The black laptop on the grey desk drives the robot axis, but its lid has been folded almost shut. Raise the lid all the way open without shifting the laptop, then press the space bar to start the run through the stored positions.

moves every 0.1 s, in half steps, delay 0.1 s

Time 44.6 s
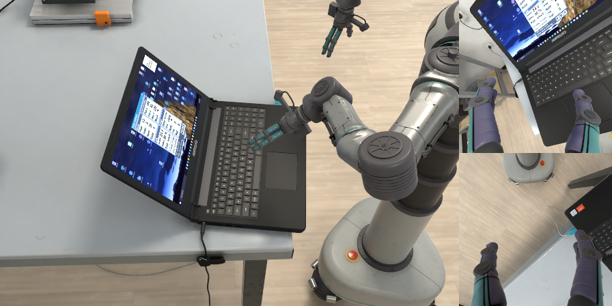C552 R569699492500600500432500427083t500450596i508549597m492549597e613622500 L519698413429570497547550573083t500550596i508451597m492451597e563652362

hold
hold
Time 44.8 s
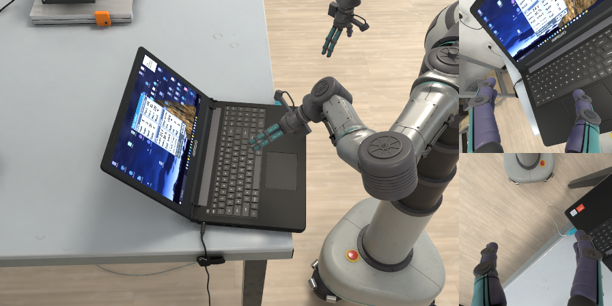C552 R569699492500600500432500427083t500450596i508549597m492549597e613622500 L519698413429570497547550573083t500550596i508451597m492451597e563652362

hold
hold
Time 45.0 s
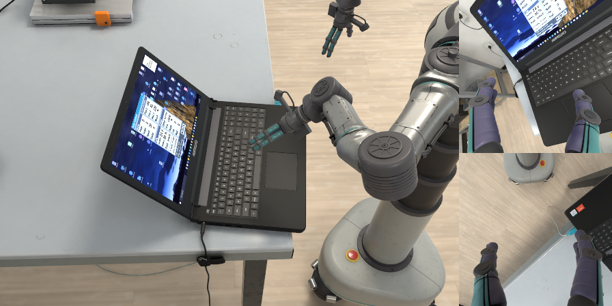C552 R569699492500600500432500427083t500450596i508549597m492549597e613622500 L519698413429570497547550573083t500550596i508451597m492451597e563652362

hold
hold
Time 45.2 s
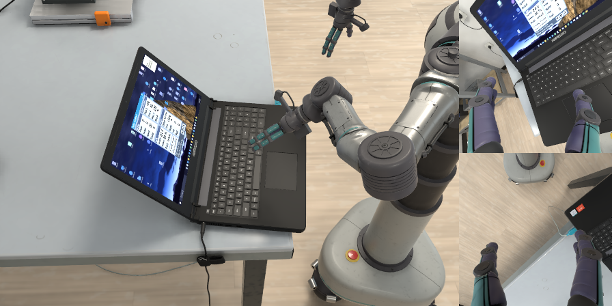C552 R569699492500600500432500427083t500450596i508549597m492549597e613622500 L519698413429570497547550573083t500550596i508451597m492451597e563652362

hold
hold
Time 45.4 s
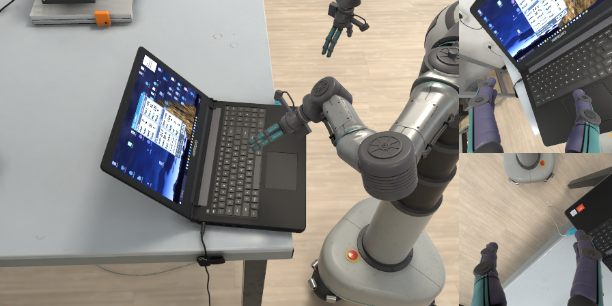C552 R569699492500600500432500427083t500450596i508549597m492549597e613622500 L519698413429570497547550573083t500550596i508451597m492451597e563652362

hold
hold
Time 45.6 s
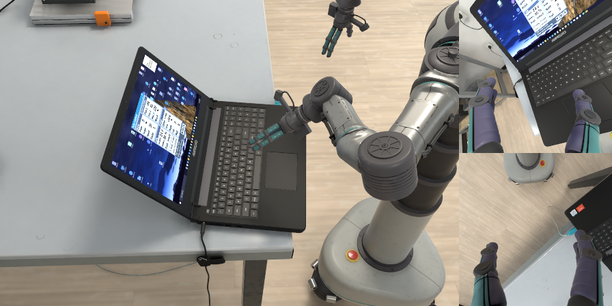C552 R569699492500600500432500427083t500450596i508549597m492549597e613622500 L519698413429570497547550573083t500550596i508451597m492451597e563652362

hold
hold
